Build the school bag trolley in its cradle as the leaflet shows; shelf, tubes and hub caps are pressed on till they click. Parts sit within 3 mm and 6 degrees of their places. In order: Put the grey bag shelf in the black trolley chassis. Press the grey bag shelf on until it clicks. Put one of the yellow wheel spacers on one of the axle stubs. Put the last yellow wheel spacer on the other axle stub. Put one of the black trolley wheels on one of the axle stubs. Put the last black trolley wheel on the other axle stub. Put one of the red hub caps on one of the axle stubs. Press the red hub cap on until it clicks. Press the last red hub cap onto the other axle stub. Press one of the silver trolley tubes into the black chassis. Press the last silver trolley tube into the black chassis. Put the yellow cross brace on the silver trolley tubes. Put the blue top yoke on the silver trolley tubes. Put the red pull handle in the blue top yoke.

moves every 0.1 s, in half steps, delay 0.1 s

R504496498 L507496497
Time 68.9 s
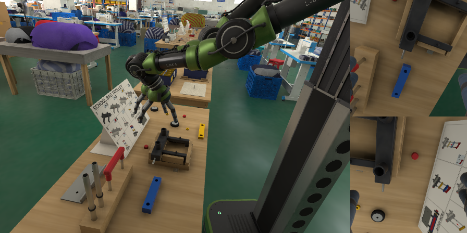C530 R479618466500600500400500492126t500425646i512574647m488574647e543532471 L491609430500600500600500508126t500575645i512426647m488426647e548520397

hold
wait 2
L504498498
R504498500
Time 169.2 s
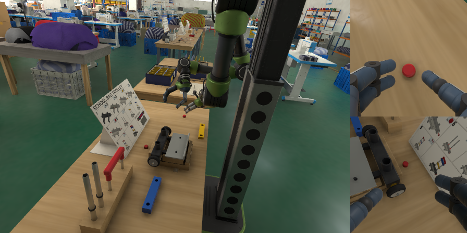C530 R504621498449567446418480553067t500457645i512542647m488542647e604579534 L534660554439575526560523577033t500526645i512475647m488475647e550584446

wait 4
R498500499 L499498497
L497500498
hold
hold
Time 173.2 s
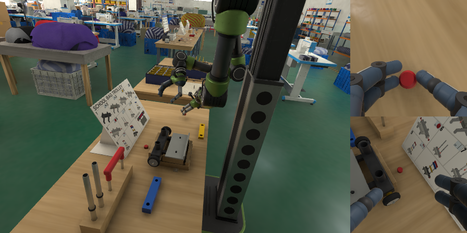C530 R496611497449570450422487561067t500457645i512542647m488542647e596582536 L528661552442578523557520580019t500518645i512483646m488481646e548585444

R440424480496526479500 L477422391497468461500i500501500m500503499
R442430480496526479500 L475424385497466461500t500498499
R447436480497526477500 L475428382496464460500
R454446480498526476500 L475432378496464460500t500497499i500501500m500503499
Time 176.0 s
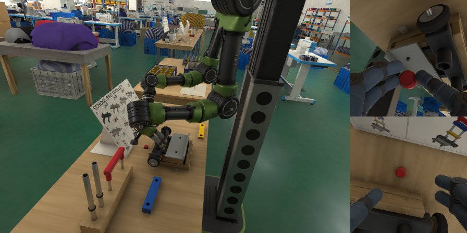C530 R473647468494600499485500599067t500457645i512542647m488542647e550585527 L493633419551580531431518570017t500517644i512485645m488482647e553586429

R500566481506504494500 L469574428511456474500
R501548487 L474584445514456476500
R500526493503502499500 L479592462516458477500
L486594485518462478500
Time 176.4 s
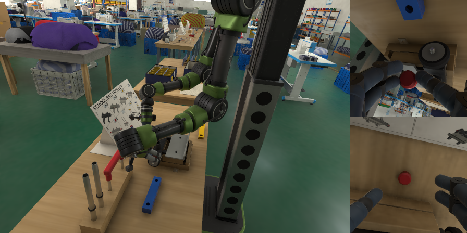C530 R473658464497600502487497599067t500458645i512542647m488542647e545583523 L488644407553569549419525553017t500517644i512485645m488482647e541586421

R502500501 L491588499517468482500
L498562508512478488500
L500534507
hold
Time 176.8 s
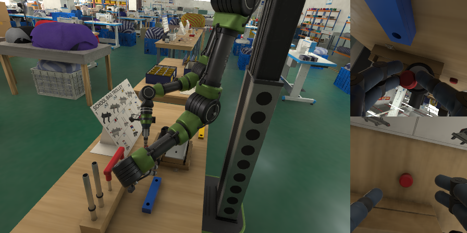C530 R473660464497600503488497599067t500458645i512542647m488542647e545583523 L486658406550557565413529540017t500517644i512485645m488482647e533584414

Lt500499500
Lt500500501
hold
Lt500498500
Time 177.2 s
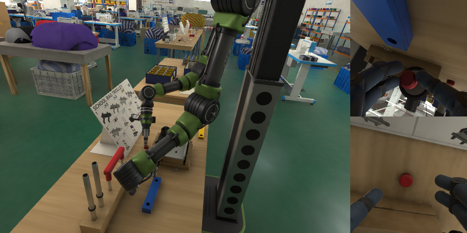C530 R473659464497600503488497599067t500457645i512542647m488542647e545583523 L486659406549557566413530538018t500518645i512485645m488482647e532584413

hold
Lt500497499
R503498502 L502498504
hold
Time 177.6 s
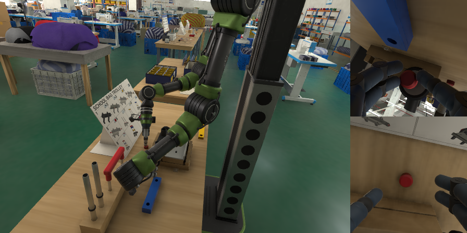C530 R473659464497600503488497599067t500458645i512542647m488542647e545583523 L486659406549557566413530538018t500518646i512485645m488482647e533584413

hold
hold
hold
Rt500509501i500492500m500492500 L499500513502502501500
Rt500512501i500488500m500488500 L499502525503504499500
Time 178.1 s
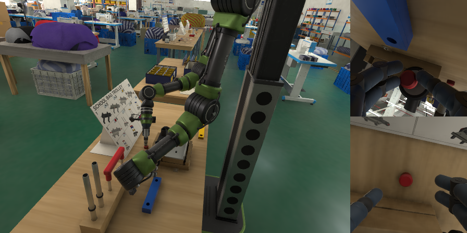C530 R473659464497600503488497599067t500457645i512542647m488542647e545583523 L486659407549557566413530538018t500518645i512485645m488482647e533584414

Rt500512500i500488500m500488500 L500502531
Rt500503500i500493500m500493500 L502500527
Rt500504499i500497499 L504498521
Rt500504500i500497500m500497500 L504498516
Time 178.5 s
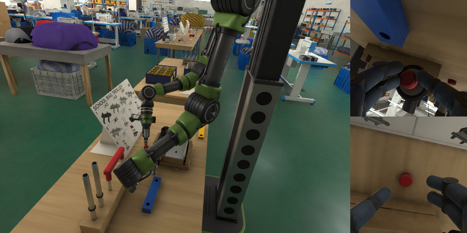C530 R473659464497600503488497599045t500469646i512530647m488530647e545583523 L485660410550556566414530540018t500518645i512485645m488482647e533584415

Rt500503500m500498500 L505498515
Rt500504499i500496499m500496499 L505498515
Rt500501500i500499500m500499500
Rt500504499i500497499m500497499
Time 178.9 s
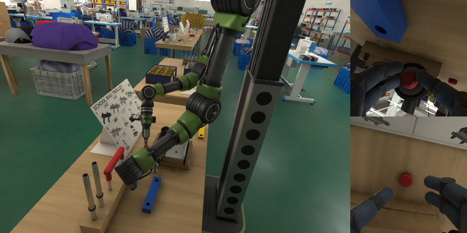C530 R473659464497600503488497599039t500472645i512528647m488528647e545583523 L486660413550556566414530540018t500518645i512485645m488482647e534585416

Rt500500501i500499500m500499500
Rt500502500i500498500m500498500
Rt500499501i500500501m500499501
hold
Rt500499500 Lm500503499
Lt500499500m500501500
Lt500501500i500499500m500499500
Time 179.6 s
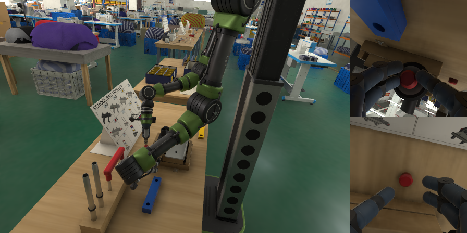C530 R473659464497600503488497599035t500473646i512526647m488525647e545583523 L486660413550556566413530540018t500518645i512485645m488482647e535585416

Lt500502500i500497500m500498500
Lt500504500i500496500m500497500
Lt500505500i500495500m500495500
Lt500505500i500494501m500495500
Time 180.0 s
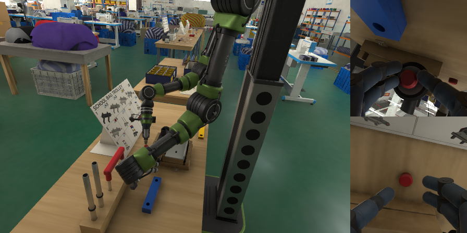C530 R473659464497600503488497599035t500473645i512526647m488525647e545583523 L486660413550556566413530540021t500520645i512483645m488480647e535585416

Lt500504500i500495501
Li500496501
hold
hold
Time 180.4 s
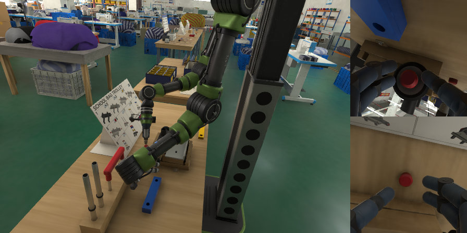C530 R473659464497600503488497599035t500473645i512526647m488525647e545583523 L486660413550556566413530540032t500525646i512476646m488476647e535585416

L500498488
L501496475
L517486471
L537478478
L539478493
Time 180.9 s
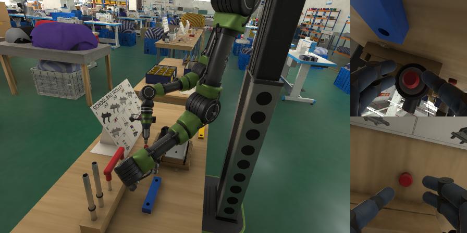C530 R473659464497600503488497599035t500473645i512526647m488525647e545583523 L486659410550556566413530540033t500526646i512476647m488475647e534585415

L527486505
L515492514
L508498521
R501500503 L508498526
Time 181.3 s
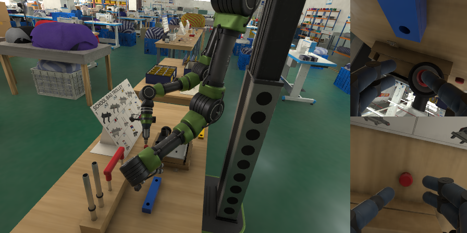C530 R473659464497600503488497599035t500473645i512526647m488525647e545583523 L490657409550556566413530540033t500525645i512476647m488475647e538585418

L509498531
L513498529t500502501
L514500527
Lt500505502
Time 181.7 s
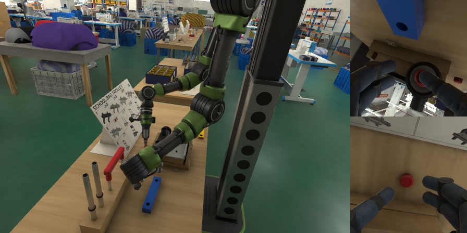C530 R473660464497600503488497599035t500473645i512526647m488525647e545583523 L490657410549557566413530539029t500522644i512476647m488475647e539586419

L514500523t500506503
L514500515t500507503
L511500504t500508503
L511502497t500509503
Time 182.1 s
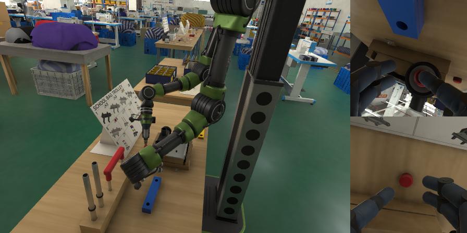C530 R473660464497600503488497599035t500473645i512526647m488525647e546583523 L490656410548557566412530538029t500522644i512476647m488475647e539586419

L504504493
L485512498t500507502
L466522506
L466520515t500504501
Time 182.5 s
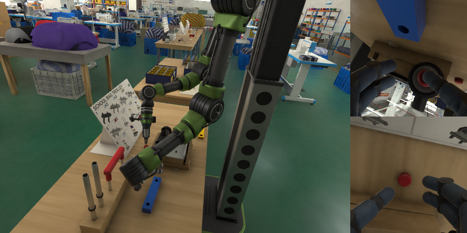C530 R474659465497600503488497599035t500473645i512526647m488525647e546583523 L489657409550556566413530540035t500528646i512476647m488475647e537585418

L479514523t500499500
L495504525t500495499
L504500525
L505498519
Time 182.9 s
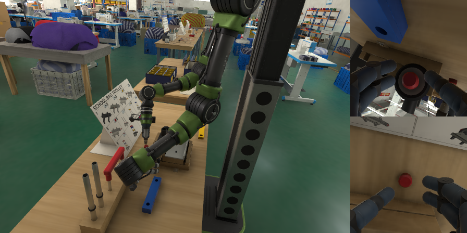C530 R473660464497600503488497599035t500473645i512526647m488525647e545583523 L486660412550556566414530541035t500528647i512476647m488475647e534585416

Lt500498499
hold
hold
hold
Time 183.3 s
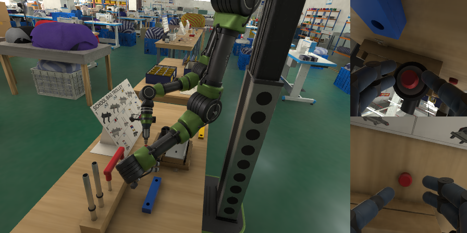C530 R473660464497600503488497599035t500473645i512526647m488525647e545583523 L486660414550556566413530540033t500525646i512476647m488475647e535585417

Lt500495500i500505500m500505500
hold
Lt500495500i500505500m500505500
Lt500495500i500505500m500506500
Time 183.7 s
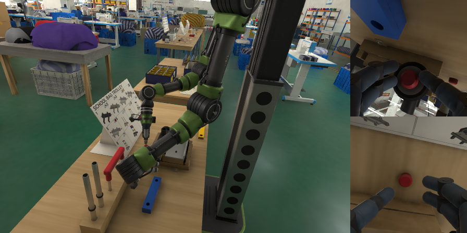C530 R473660464497600503488497599035t500473645i512526647m488525647e545583523 L486660414550556566413530540025t500521645i512480647m488479647e535585417

Lt500495500i500505500m500505500
Lt500499500i500501500m500501500
Lt500496499i500502499m500502499
Lt500498498i500500499
L503498499t500495498i500503499m500505498
L502498497
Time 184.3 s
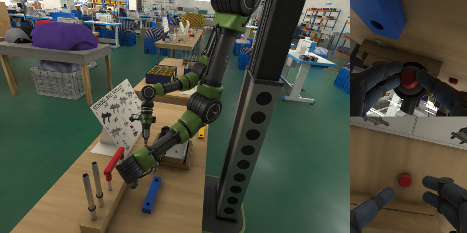C530 R473660464497600503488497599035t500473645i512526647m488525647e545583523 L486660414550556566413530540018t500518645i512484646m488482647e535585417

L500498496m500504499
hold
Lm500504499
Lt500498500
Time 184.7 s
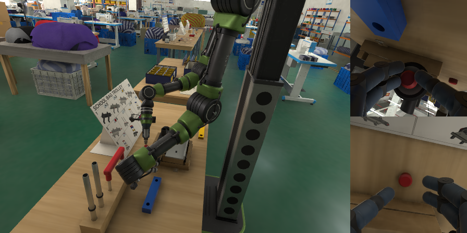C530 R473660464497600503488497599035t500473645i512526647m488525647e545583523 L486660413550556566414530540014t500516644i512486645m488483646e535585417

hold
Lm500502499
hold
R503498499500502500500 Lt500500499i500499501m500501500
R504498493500504500500 Lt500504500i500495501m500497500
R504498489501506498500 Lt500509501i500490501m500493500
R504500489500506496500 L502498501t500510501i500490500m500492500
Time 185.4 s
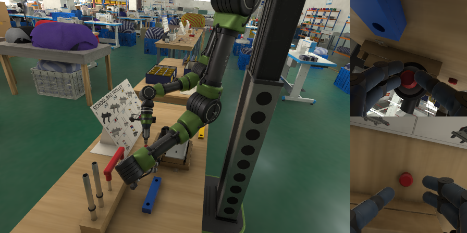C530 R474659464497600503489497599035t500473645i512526647m488525647e545583523 L486660413550556566413530540017t500517644i512484646m488483646e535585416

R503500490500506496500 L498494492i500492500
L492490479i500496500
L489482463498500503500
L491476453497502510500
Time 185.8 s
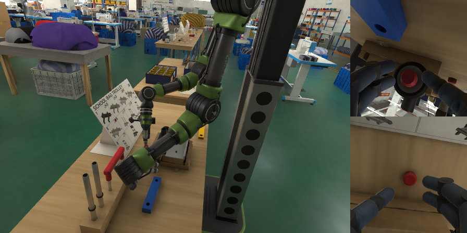C530 R474660462499600504492496600035t500473645i512526647m488525647e544583522 L485659411550556566413530540033t500526645i512475646m488476646e534585416

L498470457493504519500
L504466474489506531500
L507458500484510539500
L504452525482516543500
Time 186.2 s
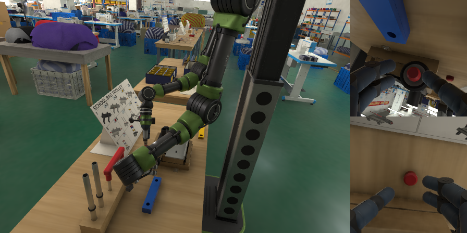C530 R474660462500600504492496600035t500473645i512526647m488525647e544583522 L484655405545564563411522541034t500526645i512475646m488475646e535585415

L498446538480520542500
L496442542479524539500
L497450533482522531500
L499466521
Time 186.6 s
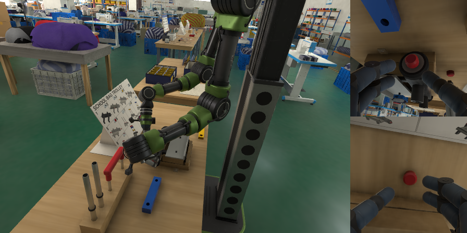C530 R474660462500600503492497600035t500473645i512526647m488525647e544583522 L483647410535579550413507549034t500526645i512475646m488475646e545586425

hold
L500494504500502504500
hold
hold
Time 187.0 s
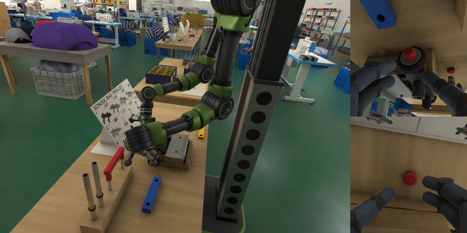C530 R474660462500600504492496600035t500473645i512526647m488525647e544583522 L483644411532583546415504553034t500526645i512475646m488475646e549586428

L502498501500500500500
R502508504
R502524504
R501540505
R501548505
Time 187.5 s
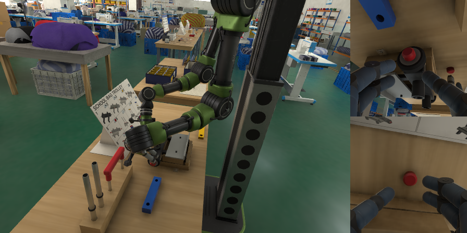C530 R474661462500600503492497600035t500473645i512526647m488525647e544583522 L483644411532583546415503553034t500526645i512475646m488475646e549586428

R502546504
R501538503
R502528501
hold
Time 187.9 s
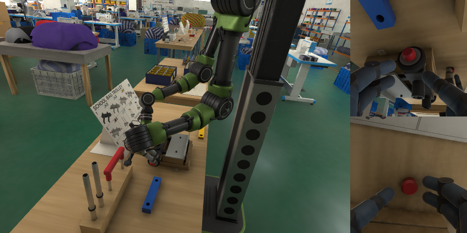C530 R474668463500600504492496600035t500473645i512526647m488525647e542582520 L483644411532583546415504553034t500526645i512475646m488475646e549586427

hold
hold
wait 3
Rt500504501i500494500m500494500 Lt500503500i500497500m500497500
Rt500504501
